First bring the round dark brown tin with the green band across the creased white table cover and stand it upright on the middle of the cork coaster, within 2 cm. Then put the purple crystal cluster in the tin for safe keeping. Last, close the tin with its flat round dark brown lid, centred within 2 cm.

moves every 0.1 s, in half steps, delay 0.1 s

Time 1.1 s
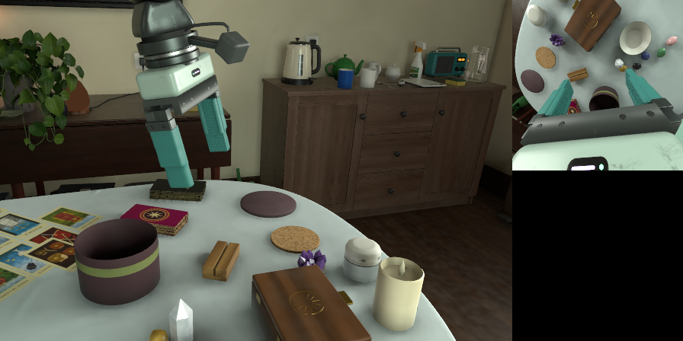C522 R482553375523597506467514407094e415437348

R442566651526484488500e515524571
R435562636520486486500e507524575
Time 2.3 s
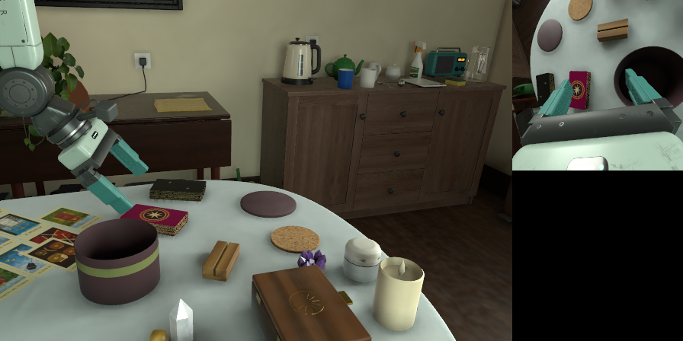C522 R446580414564575516500521402094e403455397

R482494474483496475500
R487492478486496480500
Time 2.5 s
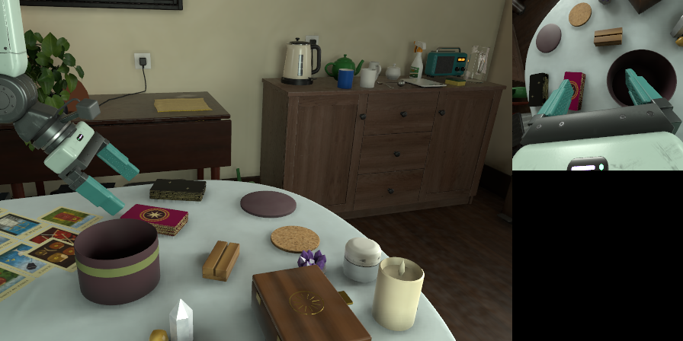C522 R443580411570570513504514401094e399457401

R491492484488496485500
R495494490493498491500
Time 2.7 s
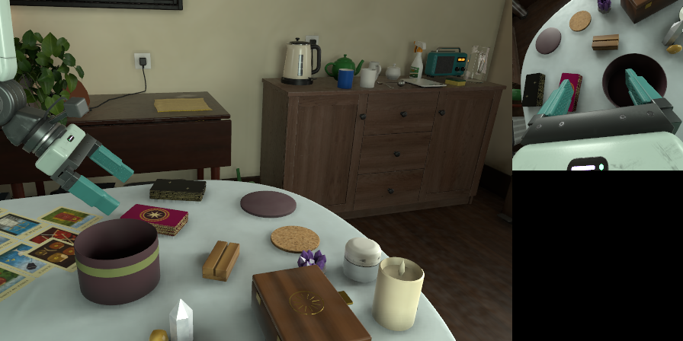C522 R443579410573567511505511401094e398458402

hold
hold
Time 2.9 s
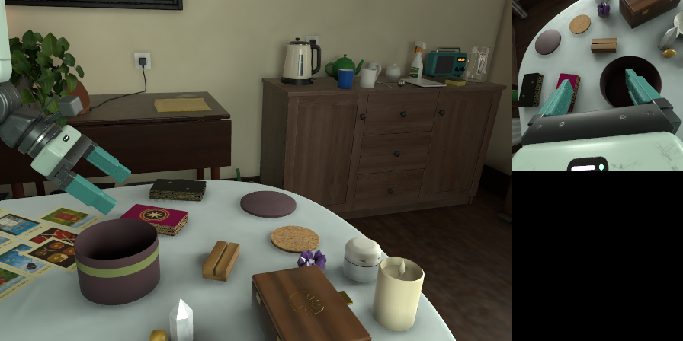C522 R442579409575566510506509401094e396459403

hold
R507520505502500494460
R516540508501500490460
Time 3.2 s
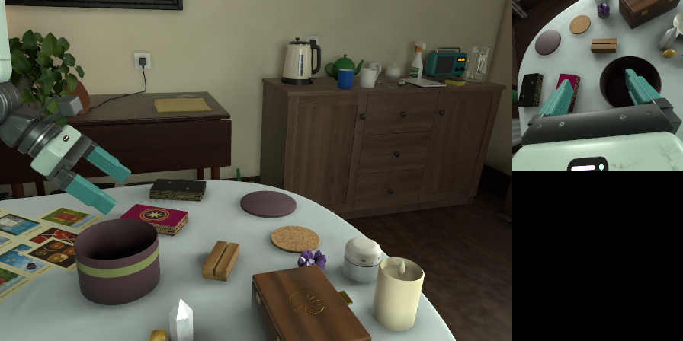C522 R443580409576565511506509401094e396460405

R521556507500500489460
R519556507501500492460e521572542
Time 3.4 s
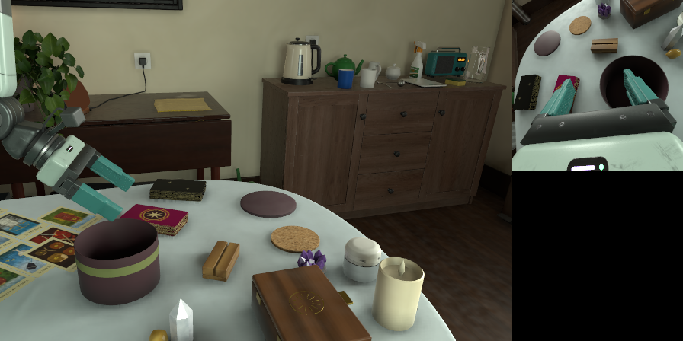C522 R445584410578562510506509401080e397464408

R514550503501500496472e521560531
R510542501501500498500e518548521
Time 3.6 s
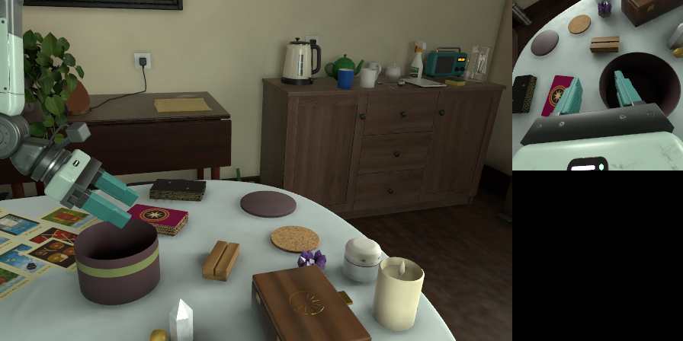C522 R447591410579560511507509401045e400475414

R508536501
R506532500
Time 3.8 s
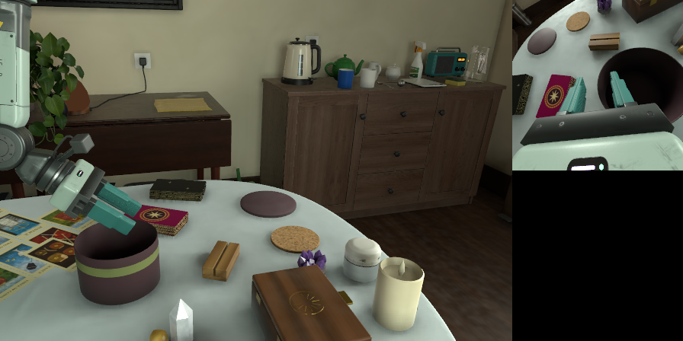C522 R447595410580560511507509401045e401479415

R504520499
hold
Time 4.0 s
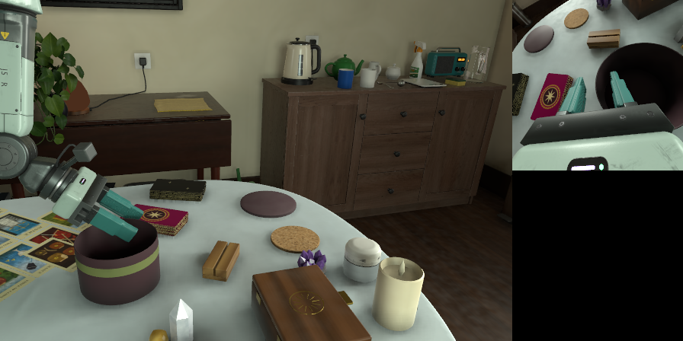C522 R448597410580560511507509401045e402481416

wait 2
R500500500500500500460
R500500500500500500460
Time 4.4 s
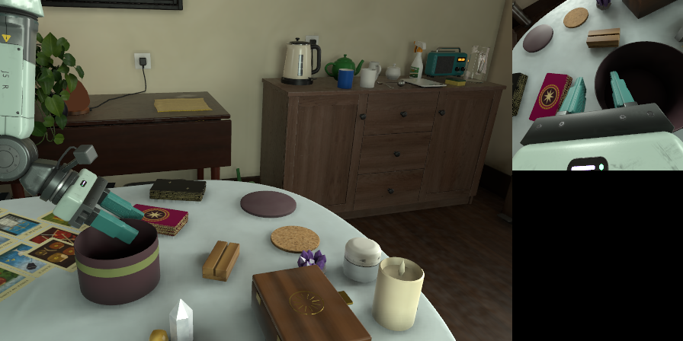C522 R448597410580560511507509401045e402482417

R500500500500500500460
R499500502500500500466
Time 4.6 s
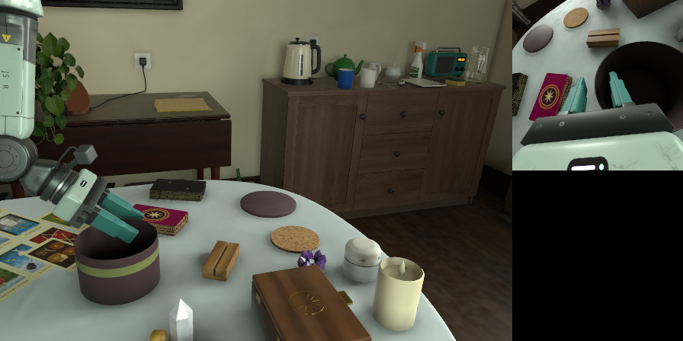C522 R448597410580560511507509401027e402482417

hold
hold
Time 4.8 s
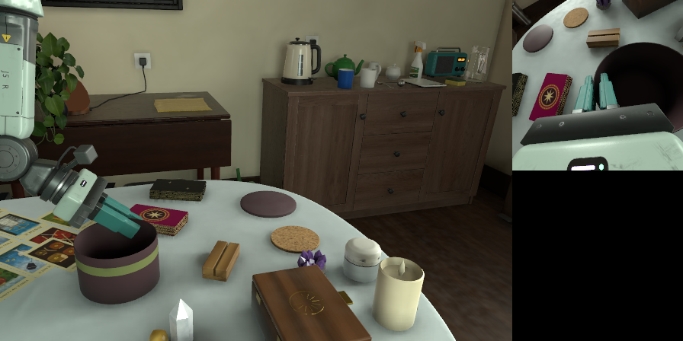C522 R448597410580560511507509401012e402482417

hold
hold
R502472501
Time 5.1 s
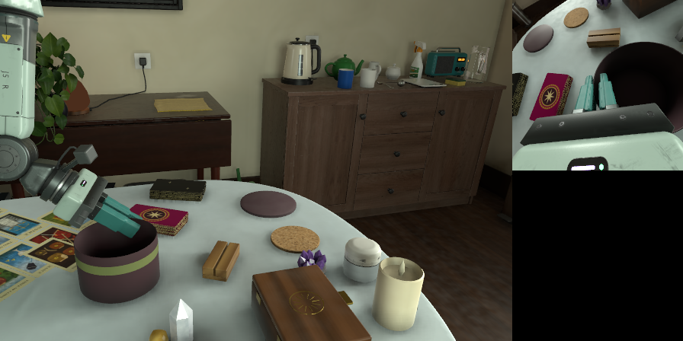C522 R448597411580560511507509401012e402482417

R508442503
R524420511500496500500e481416457
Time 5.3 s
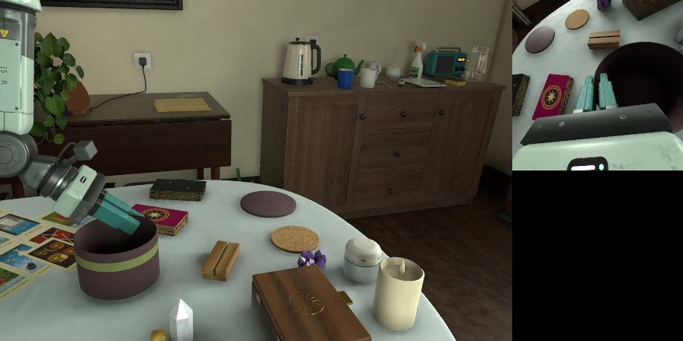C522 R448592411579560511507509401012e401476414

R542416519500490500500e466420458
R565438532500480500500e471450475
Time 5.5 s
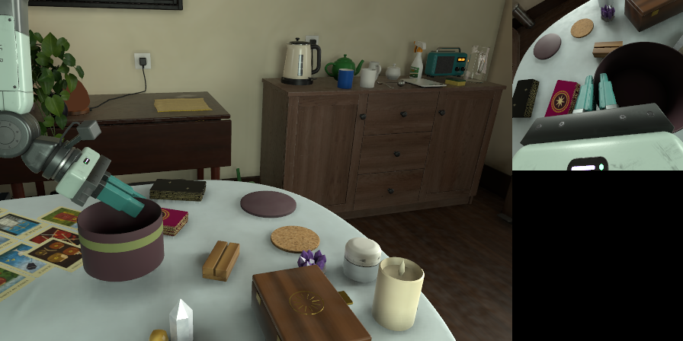C522 R451585412579560512509509401012e400471412

R583464542500474500500e490484492
R592488545498470499500e514512503
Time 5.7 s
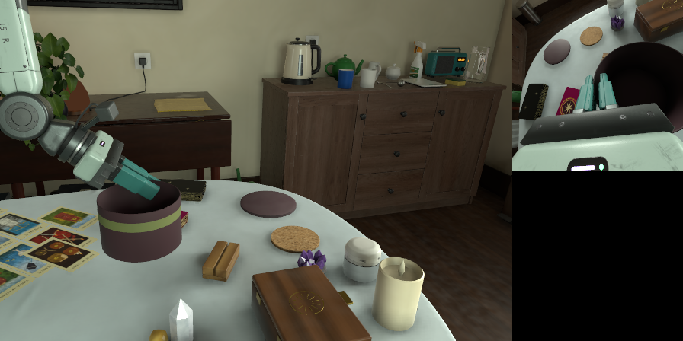C522 R461579417577560521519509402012e397465408

R597496549498468499500e535522502
R596500547500468500500e549526498
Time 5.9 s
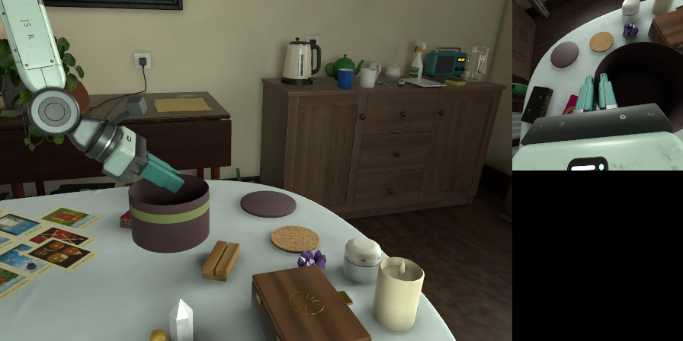C522 R471579422575560529530509405012e400467409

R596502547500468500500
R596502547500468500500
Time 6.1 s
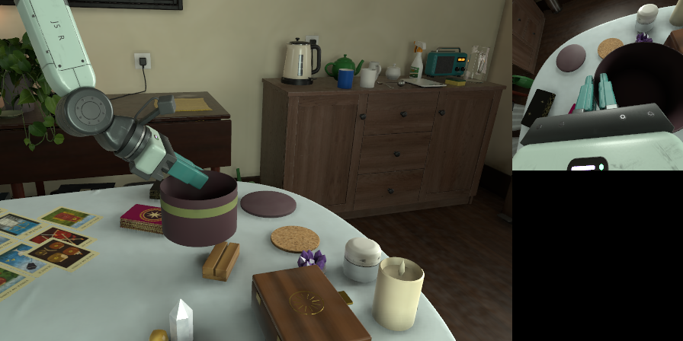C522 R480579427571560537540509409012e406469408

R595502549500468500500
R595506549500468500500
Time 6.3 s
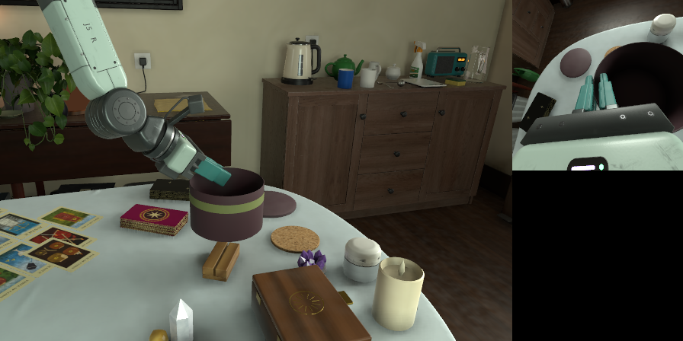C522 R488579431568560543547509412012e410470406

R593514550502470501500
R588524550502476501500
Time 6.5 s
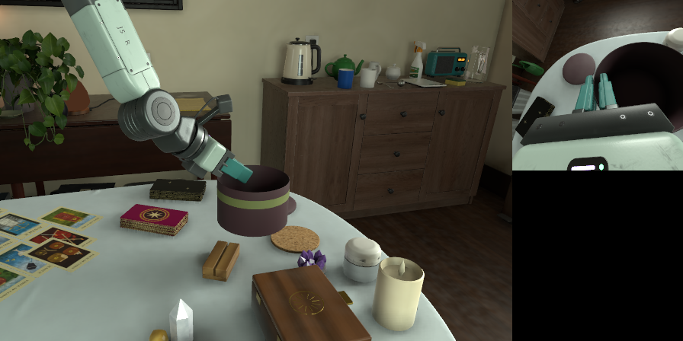C522 R498580436562560550557508418012e419472403

R577534551501482498500
R559538544501490498500
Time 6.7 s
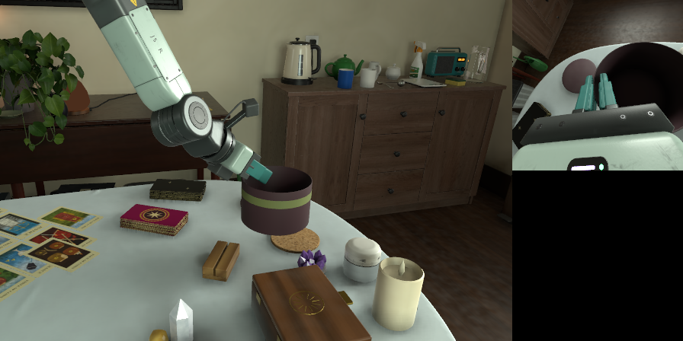C522 R508583442558560555564508424012e430481399

R539536533
R520524520502498501500
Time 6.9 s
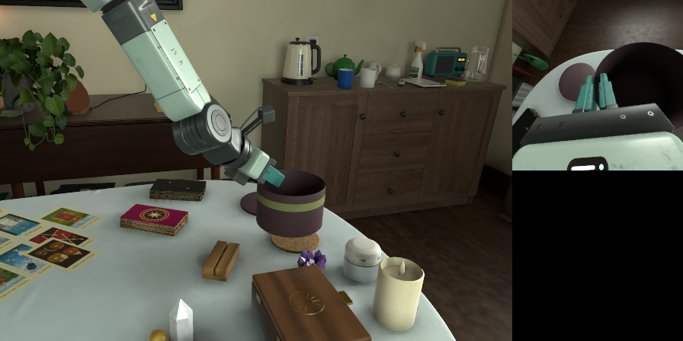C522 R512586445557560556566508425012e432484398

hold
R502502501
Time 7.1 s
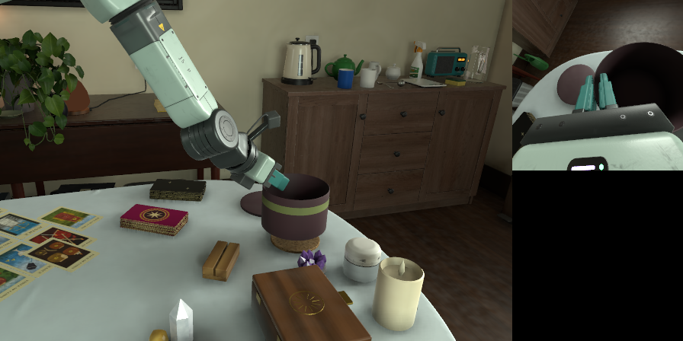C522 R514588446556560557566509426012e434488399

hold
R500502500
R501516503
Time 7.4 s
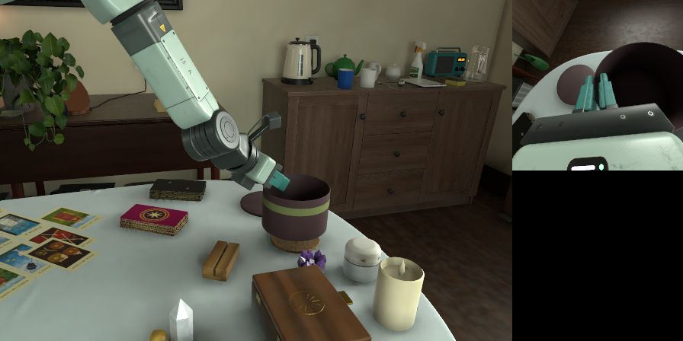C522 R514589446556560557566509426012e435488398

R503532503
R502536501e509530503
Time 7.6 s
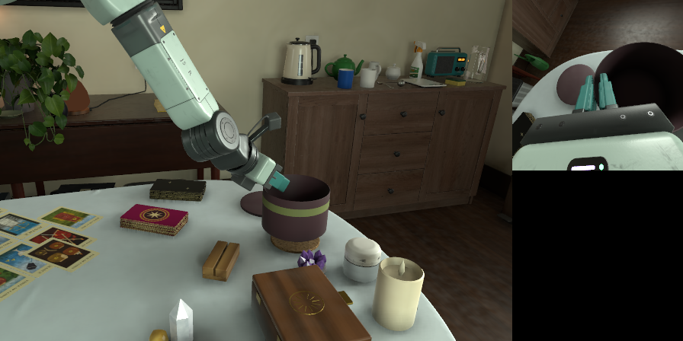C522 R514591447556560557566509426012e435491399

R501526498e508522501
R501516498
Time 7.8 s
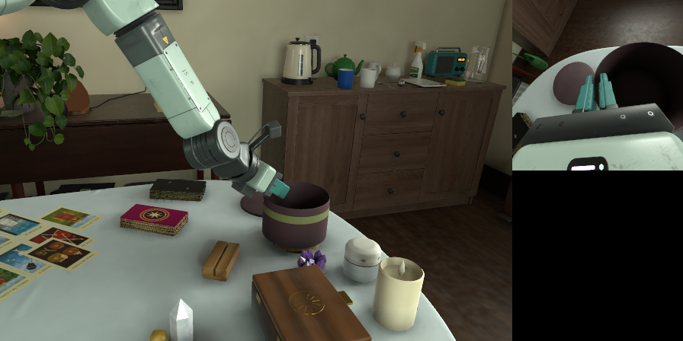C522 R514594447556559557566509426012e436493399

hold
R500500500
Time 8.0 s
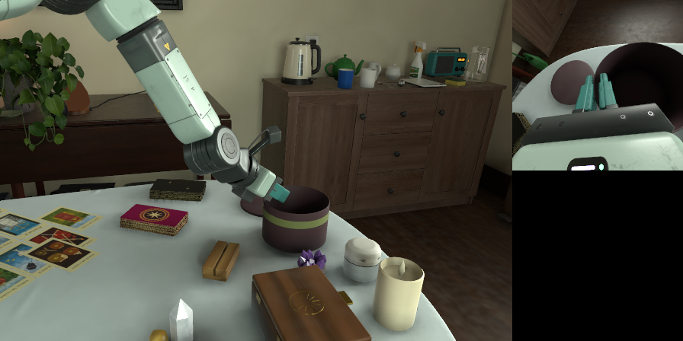C522 R514595447556560557566509426012e437494399

hold
R500500500500500500528
hold
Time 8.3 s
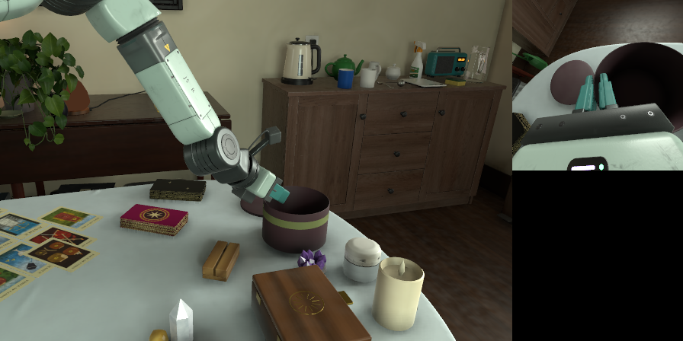C522 R514596447556560557566509426012e437494399

hold
hold
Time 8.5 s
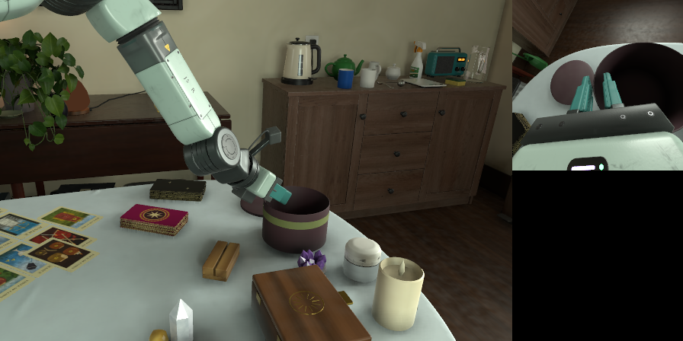C522 R514596447556560557566509426037e437494399

hold
hold
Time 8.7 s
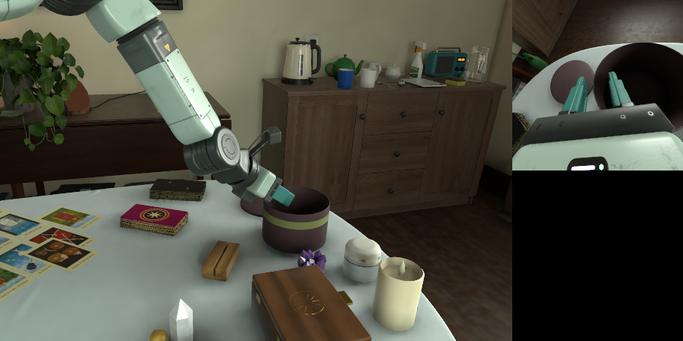C522 R514596447556560557566509426040e437494399

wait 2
R497470497
R494438492
R495416477497502501500
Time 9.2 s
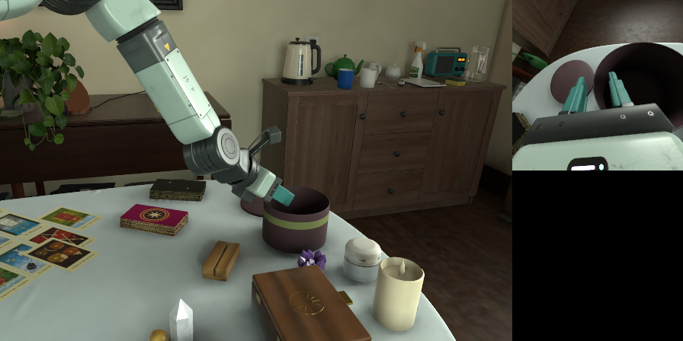C522 R514592446556559557566509426040e435489398

R499420455492506504500
R510448425488508509500
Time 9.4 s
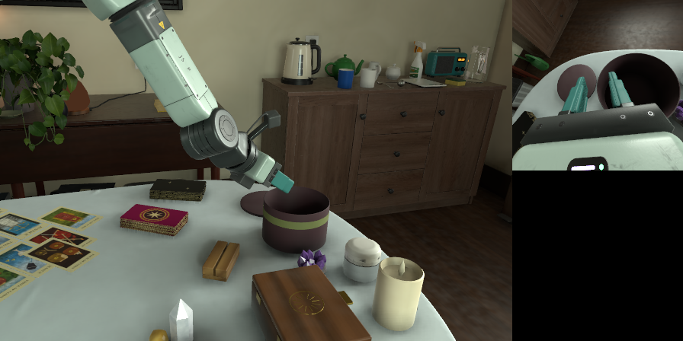C522 R513583443557560556565508425040e433480395

R519478399486512510500e516452442
R524498383483514511500
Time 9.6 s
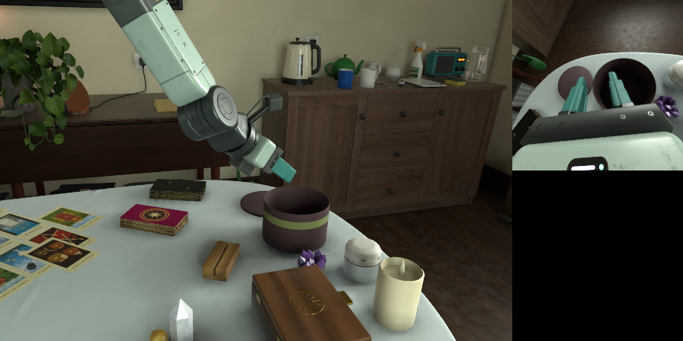C522 R514579438557563553564507423040e434477393

R523506387481514512500
R525514388483512511500
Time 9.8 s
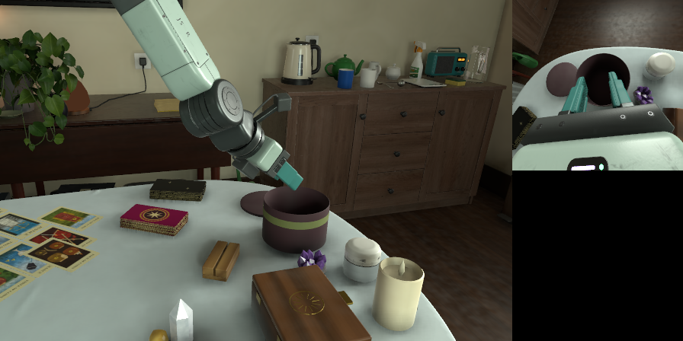C522 R517579423557569544558504419040e437472384

R524524396486512510500
R518536419491508507500
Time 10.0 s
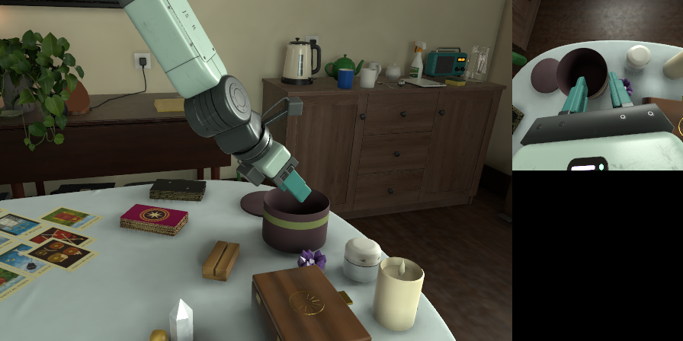C522 R519579415556573539556502417040e439471381

R513540452
R507528475
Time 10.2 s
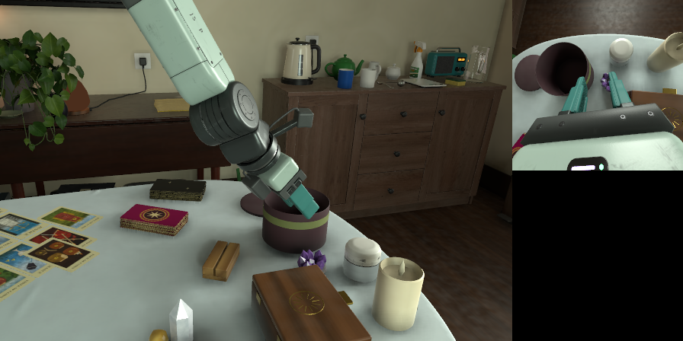C522 R521584404555576534552501415040e443474377

R503510491498500499500
hold
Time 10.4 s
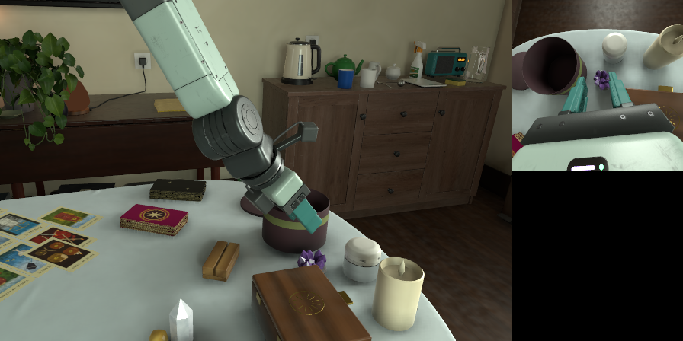C522 R522586402555576534553501415040e444475377

hold
R503520503498504499521
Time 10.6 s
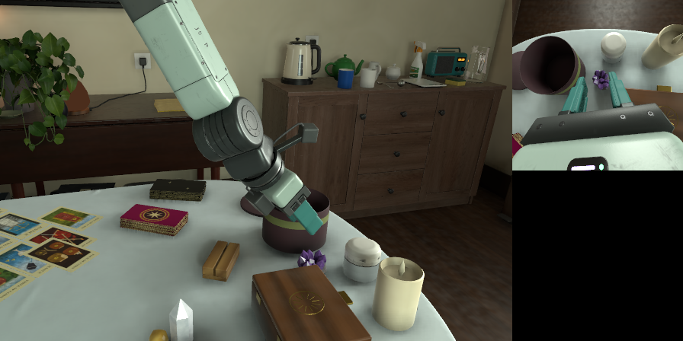C522 R522587402555577534552500415040e443475377

R507542505496508501500
R507554505495510502500
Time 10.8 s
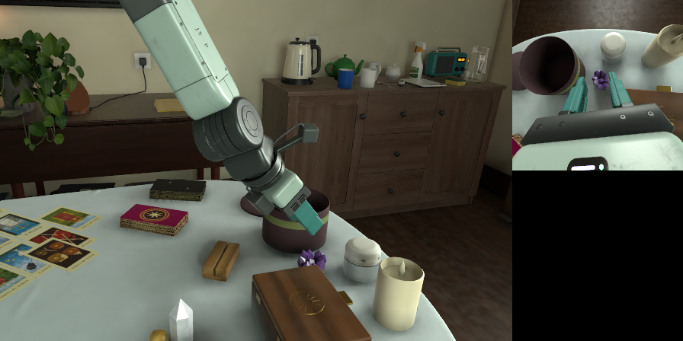C522 R523588402555577533552499414040e443476378

R509552503495510502500
R509550505497508501500
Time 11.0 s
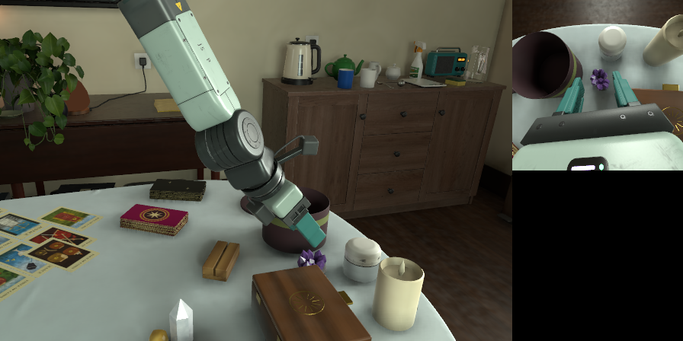C522 R524595403556578529548498412061e445483383

R509548505498506499500
R511542504498504499500
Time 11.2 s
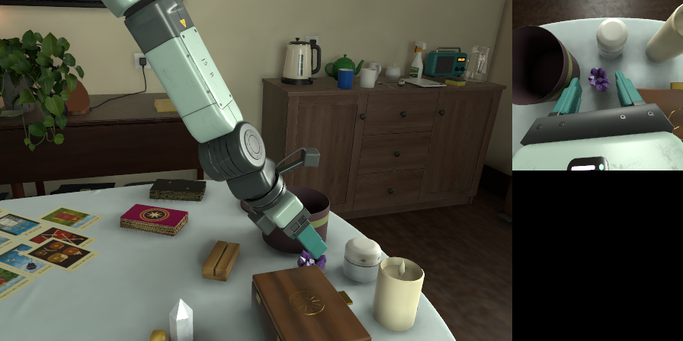C522 R525600403556578527546497411061e445488385

R513540507
R513538505
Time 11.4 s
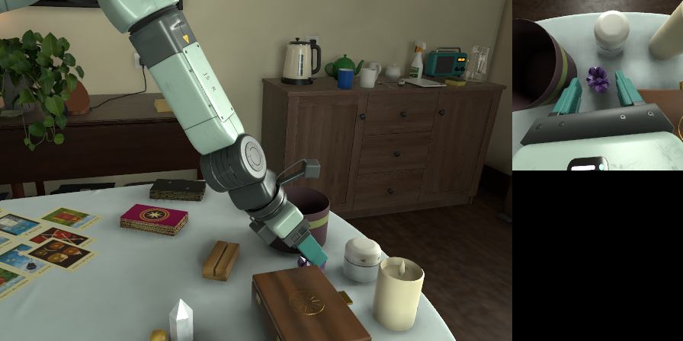C522 R525603404556578526545497411061e446490386

R511534506
R507520505
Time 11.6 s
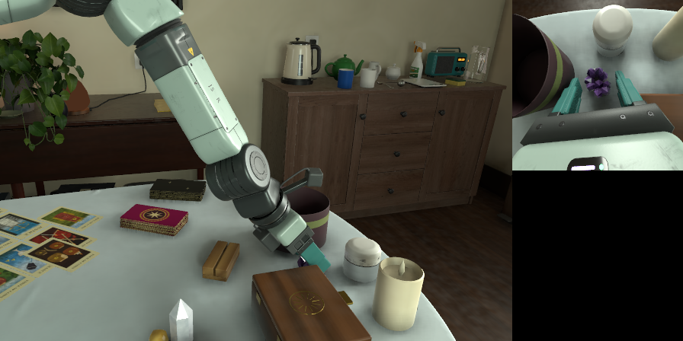C522 R527608405556579525545497411061e447496387

hold
hold
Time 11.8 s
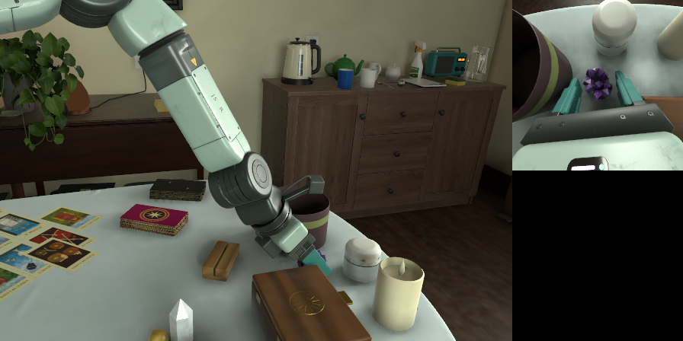C522 R528610405557579525545497411061e447497387

hold
R500500500500500500460
R500500500500500500460
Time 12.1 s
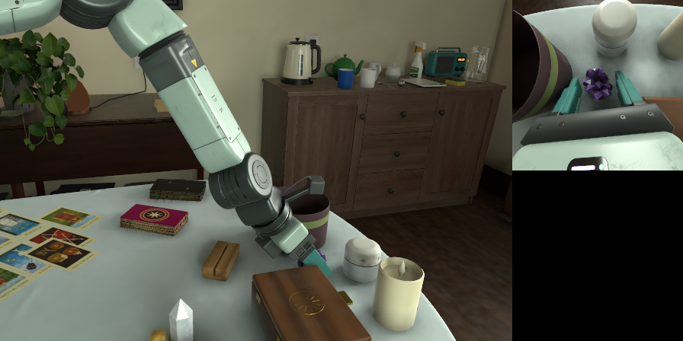C522 R528610405557578525545497411061e447497387

R500500500500500500460
R500500500500500500460
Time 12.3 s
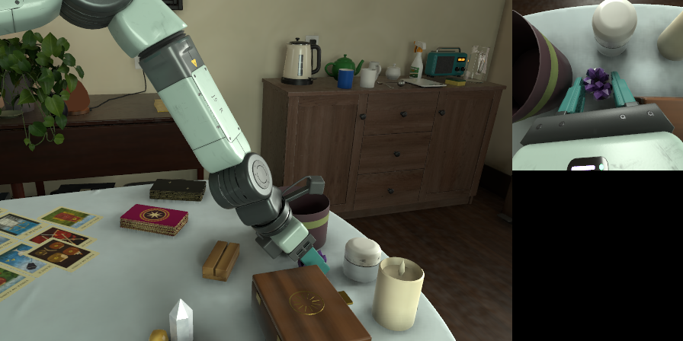C522 R528610405557578525545497411046e447497387

R500500500500500500490
R500500500500500500490
R500500500500500500490
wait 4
R498472499e500472487
R496440499
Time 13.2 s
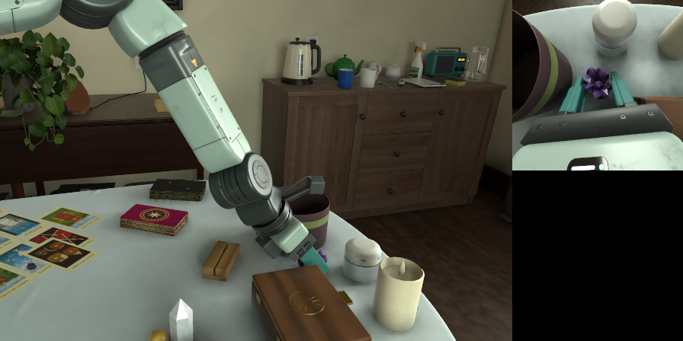C522 R527610405556579525545497411045e447495386

R496410499
R494398498
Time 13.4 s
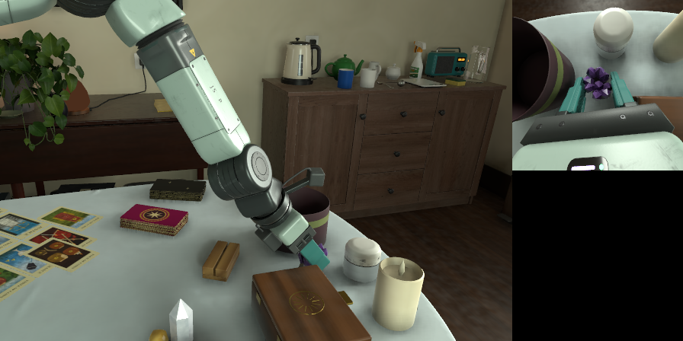C522 R527602405557578525545497411045e446488384

R492394512498500506500
R487404529496500511500
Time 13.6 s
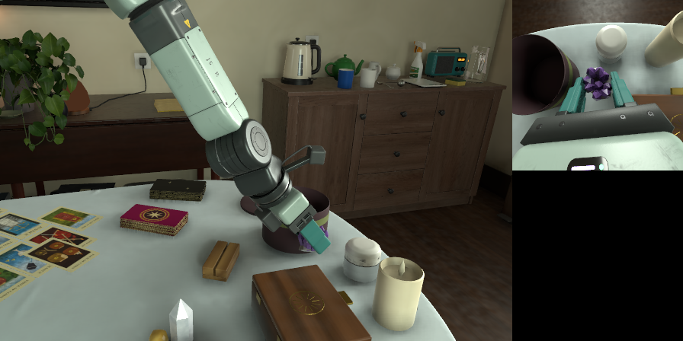C522 R526591405557579525544497410045e444478379

R486432559493502519500e515460421
R484462586491502526500e532506441
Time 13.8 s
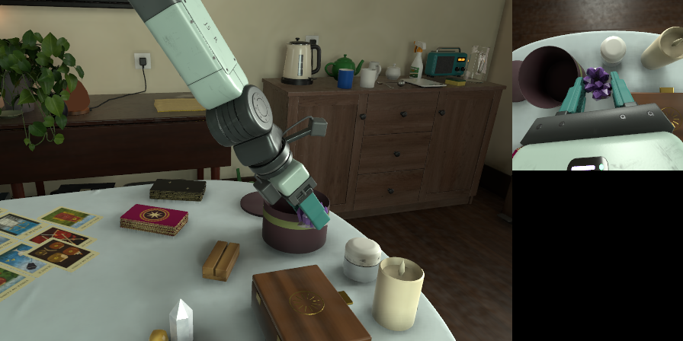C522 R525584407554581524544497410045e444474375

R483486600489502530500
R483500600491502531500
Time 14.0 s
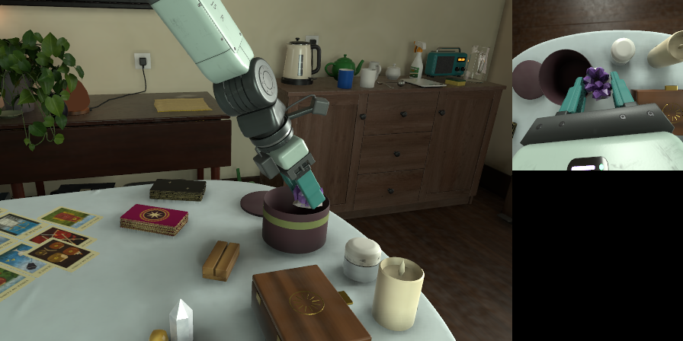C522 R523579418544587520544498410045e449477369

R487518578494500523500
R496530552495500515500
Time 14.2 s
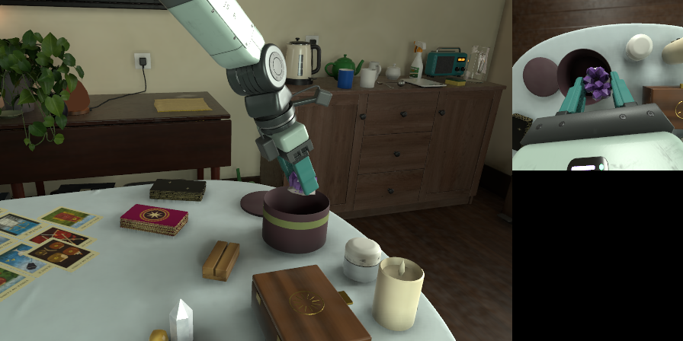C522 R522580428535592517543500410045e451484371

R500524523498500506500
R501510509
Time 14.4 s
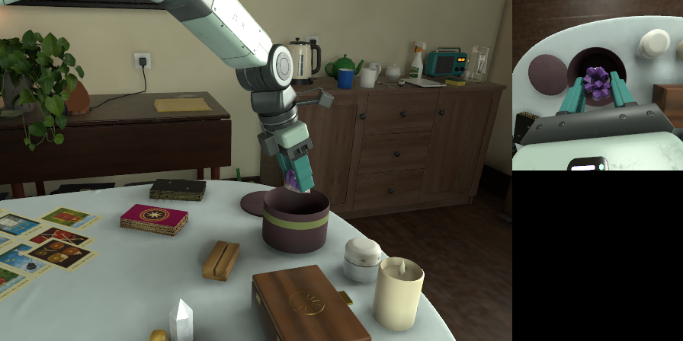C522 R521582432532594515543500410045e452488373

hold
hold
